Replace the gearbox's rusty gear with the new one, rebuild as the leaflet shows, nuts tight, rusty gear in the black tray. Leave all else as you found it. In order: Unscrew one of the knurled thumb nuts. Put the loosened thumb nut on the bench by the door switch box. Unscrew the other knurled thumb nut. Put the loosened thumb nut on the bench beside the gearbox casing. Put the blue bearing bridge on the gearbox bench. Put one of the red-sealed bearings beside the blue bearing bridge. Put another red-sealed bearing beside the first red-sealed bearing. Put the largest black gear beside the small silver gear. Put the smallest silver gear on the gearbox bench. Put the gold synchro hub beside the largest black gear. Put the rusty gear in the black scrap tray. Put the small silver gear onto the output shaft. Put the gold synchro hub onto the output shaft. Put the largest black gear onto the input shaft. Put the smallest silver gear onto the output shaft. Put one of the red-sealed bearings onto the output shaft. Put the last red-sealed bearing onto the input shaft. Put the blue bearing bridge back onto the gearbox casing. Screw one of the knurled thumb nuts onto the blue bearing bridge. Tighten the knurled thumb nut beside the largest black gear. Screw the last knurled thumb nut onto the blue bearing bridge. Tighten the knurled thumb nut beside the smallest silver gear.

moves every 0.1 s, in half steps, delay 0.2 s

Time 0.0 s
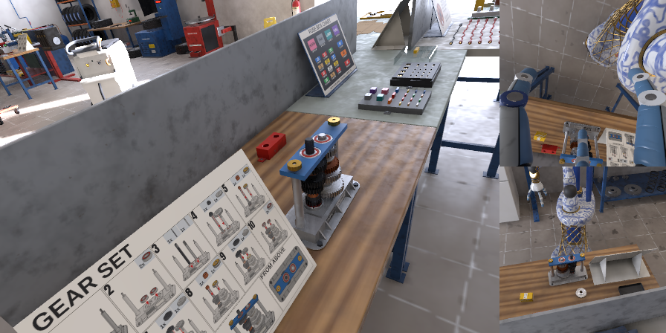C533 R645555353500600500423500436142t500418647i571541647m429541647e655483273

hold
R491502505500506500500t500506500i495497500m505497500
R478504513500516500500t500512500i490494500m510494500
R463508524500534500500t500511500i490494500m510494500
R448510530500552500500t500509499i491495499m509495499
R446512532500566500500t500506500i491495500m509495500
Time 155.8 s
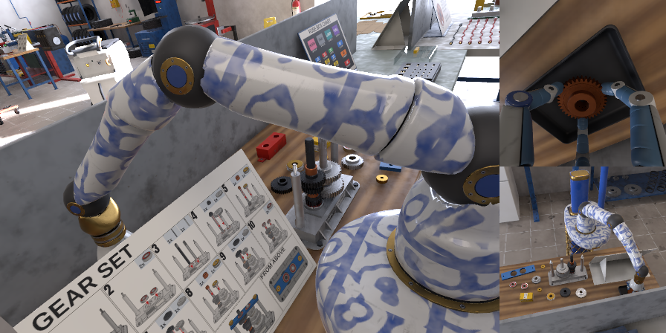C533 R417632352500600500402500520064t500459646i533519646m465520646e481521342

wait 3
R500498500
R500502500
R500504500
R500506500
R500496500
hold
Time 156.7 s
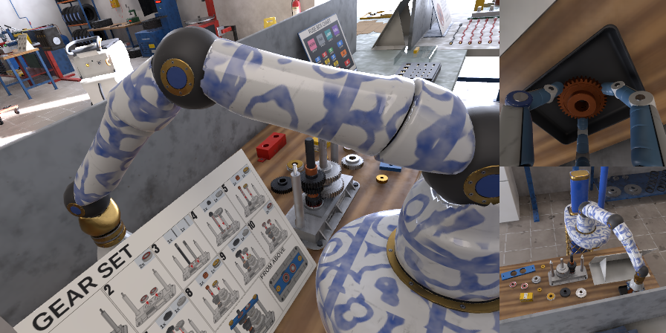C533 R417633352500600500402500520064t500459646i533519646m465520646e481521342

hold
hold
hold
hold
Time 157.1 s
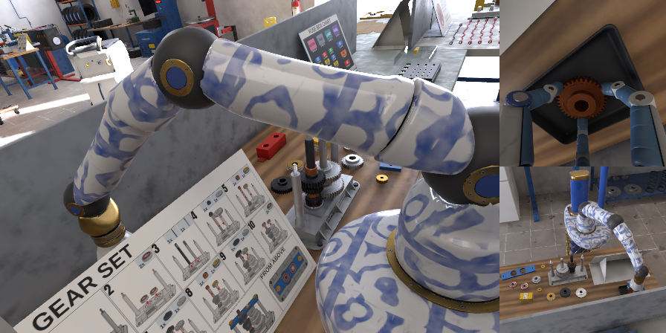C533 R417633352500600500402500520064t500459646i533519646m465520646e481521342

R500498500t500512497i487491496m514490496
Rt500501500i499500500m501500500
R501496498t500499500i501501500m499500500
R501492498t500499500i501501500m499501500
R500482500t500499500i501501500m499501500
R501468503t500498500i502501500m499501500
R504444511t500492500i508504500m493504500
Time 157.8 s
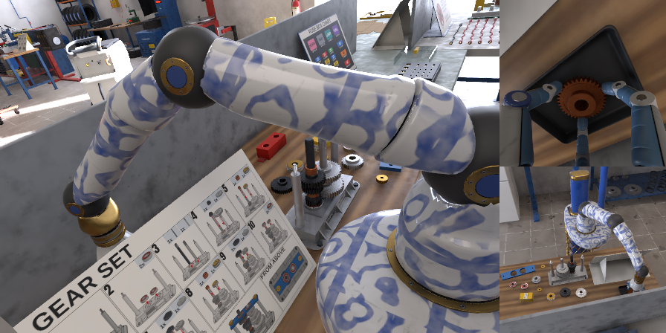C533 R417631351500600500402500520069t500457646i535521646m462521647e482520341

R508422523t500493500i508504500m494504500
R515408546m495503500
R520408565i503502500
R523410582498498499500
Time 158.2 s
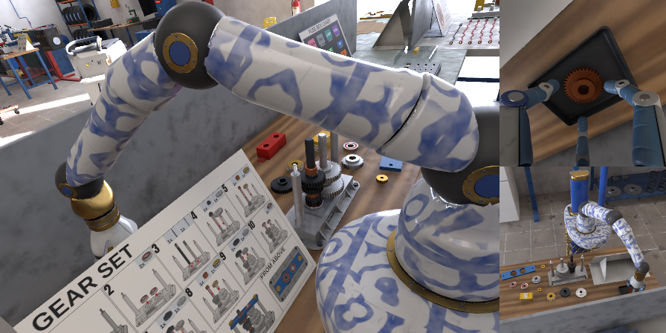C533 R418619355499600500402499520082t500450646i542524646m457525647e487511343

R524414585
R527418590
R527424590501498498500
R525432587
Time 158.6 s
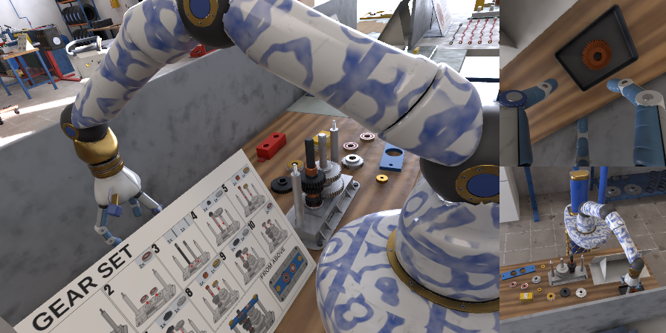C533 R422600372499600500402499519085t500449646i543525646m456525647e495504350

R521440577
R517456557
R513474536
R505488518
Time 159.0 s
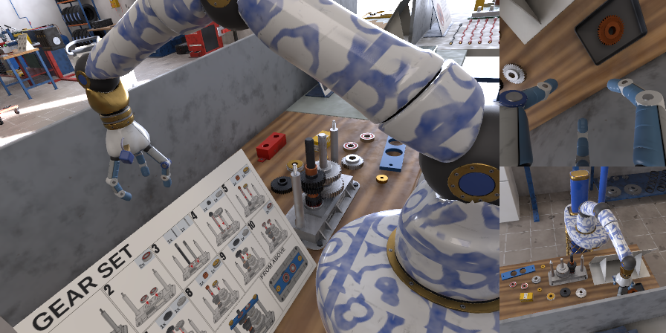C533 R427586389500600500402500518085t500449646i543525646m456525647e499503356

hold
hold
hold
hold
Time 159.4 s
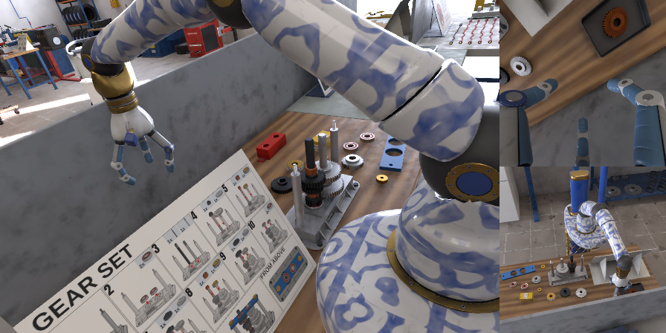C533 R428584392500600500402500518085t500449646i543525646m456525647e499503357

hold
B499498500
B495494500
B489487500
B482480500
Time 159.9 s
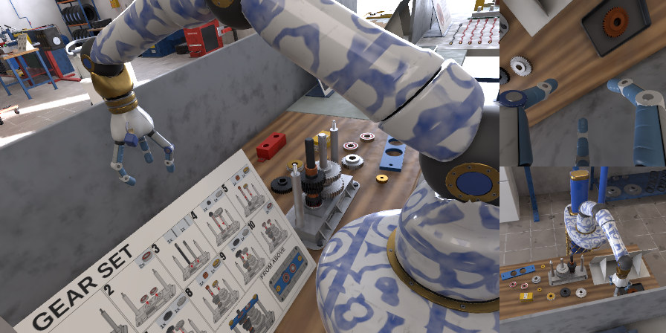C533 R429584393500600500402500518085t500449646i543525646m456525647e500503357

B478474500
B474469499
B470464499
B467461499
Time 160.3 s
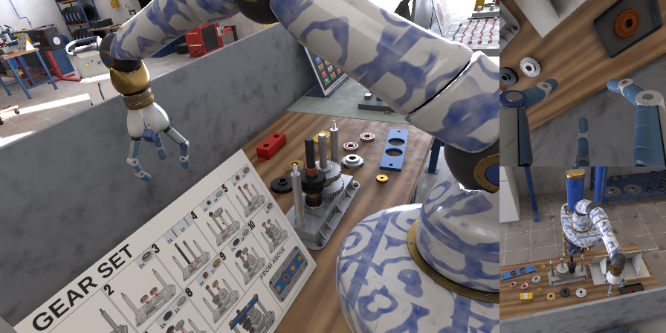C533 R440584396500600500402500518085t500449646i543525646m456525647e514503361

B465459500
B466460500
B467461500
B469463499
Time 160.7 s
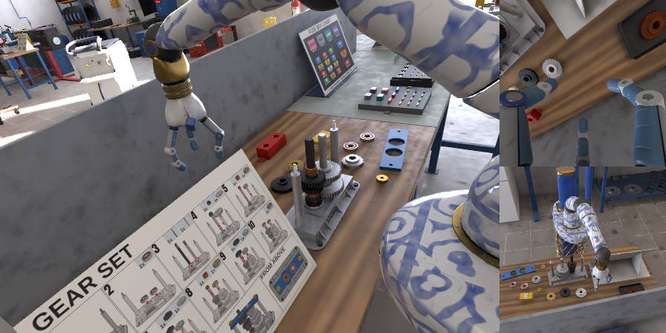C533 R461584401500600500402500518085t500449646i543525646m456525647e535503367

B473468499
B477473500
B482479500
B487485500
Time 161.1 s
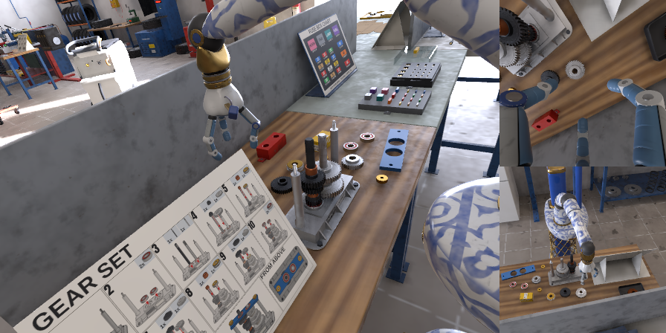C533 R480584407500600500402500518085t500449646i543525646m456525647e552503371

B494492500
hold
hold
hold
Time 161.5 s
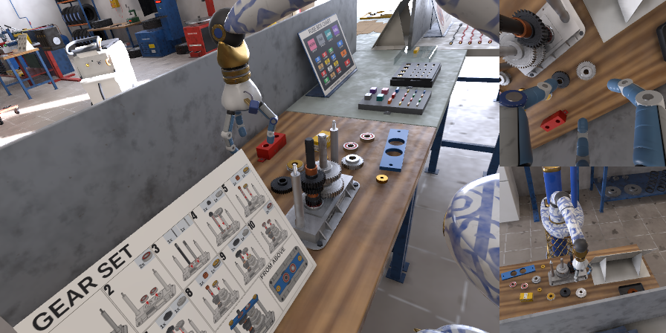C533 R487584409500600500402500518085t500449646i543525646m456525647e557503373

hold
hold
R500512500
R497528501
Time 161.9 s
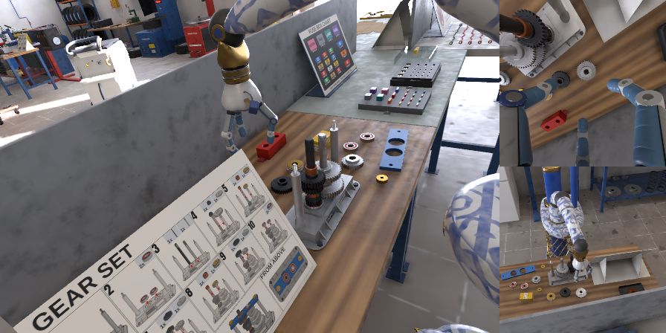C533 R487584409500600500402500518085t500449646i543525646m456525647e557503373

R495554502
R492578503
R491598505
R489608504
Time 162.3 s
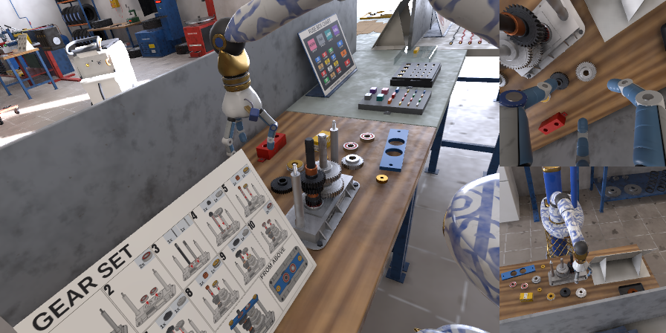C533 R486592409500600500402500518085t500449646i543525646m456525647e555507374

R489604504
R492590503
R495564502
R497540503
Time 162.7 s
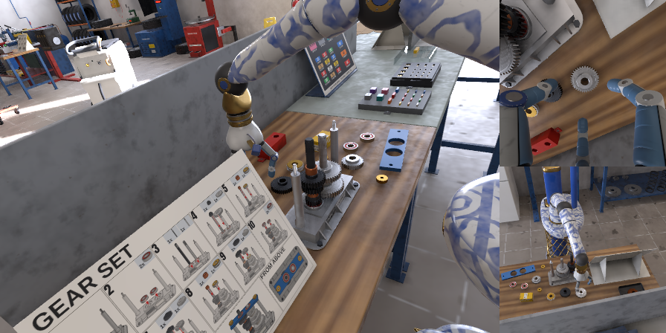C533 R484614410501600499402501518085t500449646i543525646m456525647e549519377

R499518502
hold
R500500500
hold
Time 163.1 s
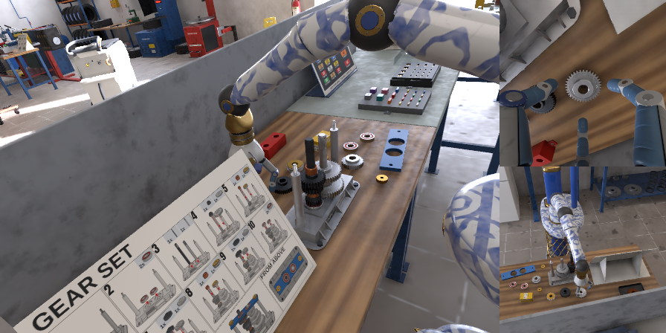C533 R483621410500600500402500518085t500449646i543525646m456525647e548523378

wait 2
R497510501
R497524503
R497540503500498500500
R497546503
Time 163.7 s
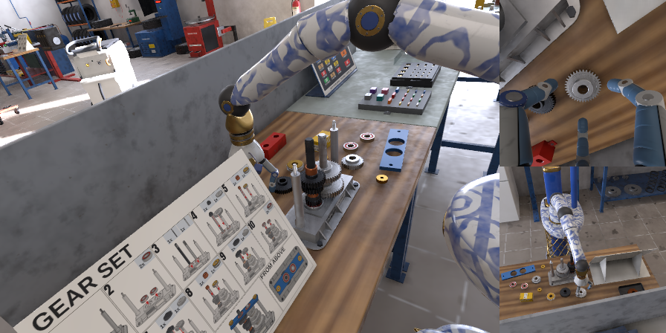C533 R482623410500600500402500518085t500449646i543525646m456525647e548525378

R497542501
R498530499
R500516500
hold
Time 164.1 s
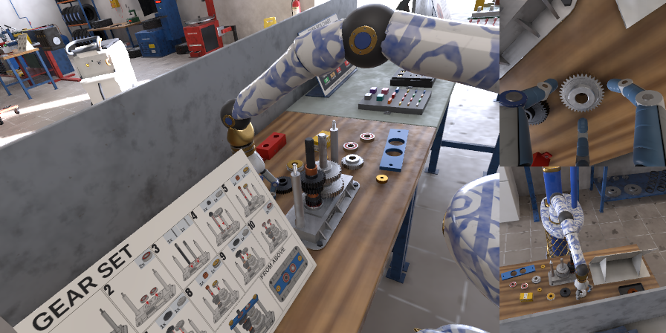C533 R482632411500600500402500517085t500449646i543525646m456525647e546531379

hold
hold
R500500500
R500504500
R500508500
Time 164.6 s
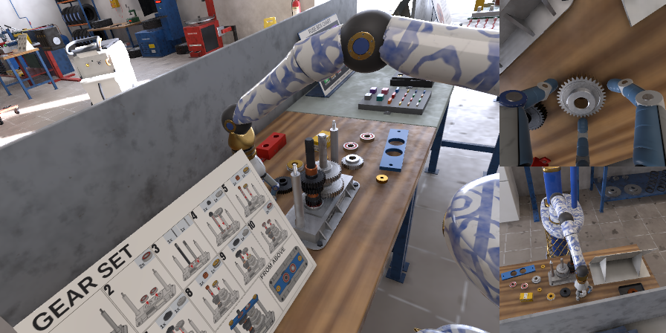C533 R482633411500600500402500517085t500449646i543525646m456525647e546531379

R500510500
R500500500
hold
hold
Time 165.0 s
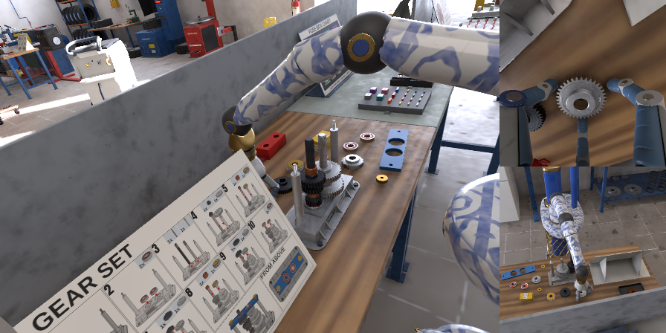C533 R482634411499600500402500517085t500449646i543525646m456525647e546532379

hold
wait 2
R502498501
hold
hold
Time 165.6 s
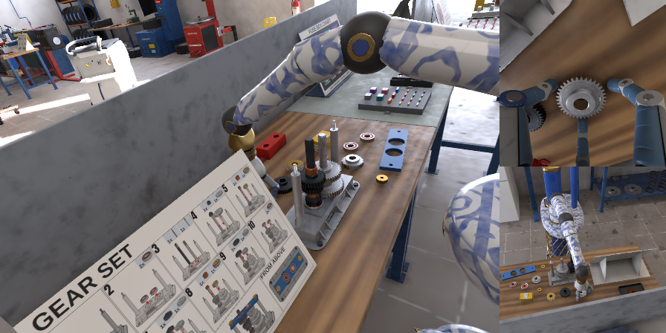C533 R482634411500600500402500517085t500449646i544525646m456525647e546532379

R500498500
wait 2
Rt500503500i498498500m502499500
Rt500505500i496497500m504498500
Rt500505500i496497500
Rt500505500i496498500m504498500
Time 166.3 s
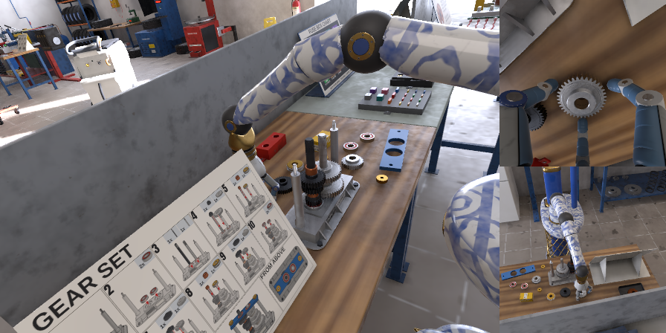C533 R482633411500600500402500517081t500452646i542524646m457525647e546532379

Rt500505500i496498500m504497500
Rt500505500i496498500m504497500
Rt500499500i496498500m504497500
Ri496498500m505498500
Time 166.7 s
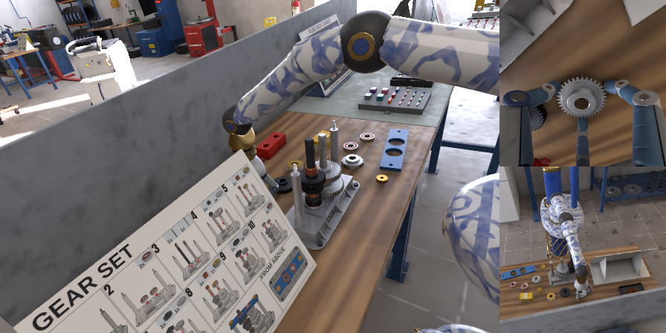C533 R482633411500600500402500517071t500456647i538522646m462522647e546532379

Ri496498500m505498500
Ri500501500m505498500
Rt500505500i494497499m506497499
Rt500515497i483490495m517490494
Rt500522494i473484490m526485489
Rt500523494i472484489m528484488
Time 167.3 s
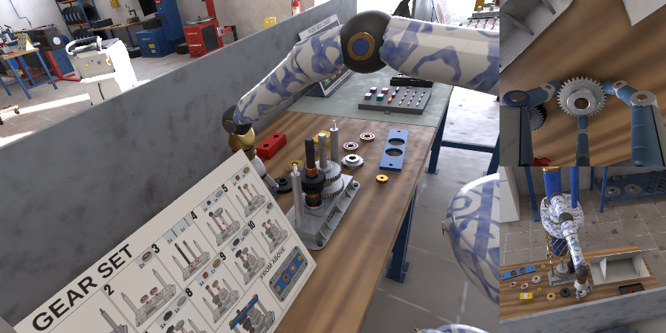C533 R482633411500600500402500517067t500456647i535520647m466520647e546532379

Rt500522494
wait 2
R500486500
R503468499
R517440501502494501500
R536416502500486500500
